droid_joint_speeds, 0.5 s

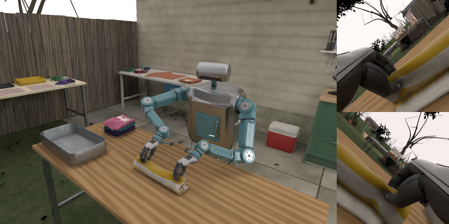R joints 89 32 -108 102 1 -66 104, 632 -116 859, 51 2 -86, 86 4 51, 9, tips 16 37 123, 21 60 125, 4 62 125. L joints 39 19 -40 103 -13 -61 48, 631 124 859, 51 -1 -86, -86 2 -51, 12, tips 15 -35 123, 21 -61 124, 4 -62 124. Torso joints 245. Base. Camera 1403 690 1576, -72 -60 -34, -64 76 2

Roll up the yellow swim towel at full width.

[-0.20, 0.03, -0.09, 0.16, -0.56, -0.31, 0.23, 0.99, 0.000, 0.000, 0.000, 0.000, 0.000, 0.000, 0.000, 0.000, 0.000, -0.34, 0.03, 0.00, 0.15, -0.57, 0.28, 0.28, 0.99, 0.000, 0.000, 0.000, 0.000, 0.000, 0.000, 0.000, 0.000, 0.000, -0.001, 0.000, 0.000, 0.000]
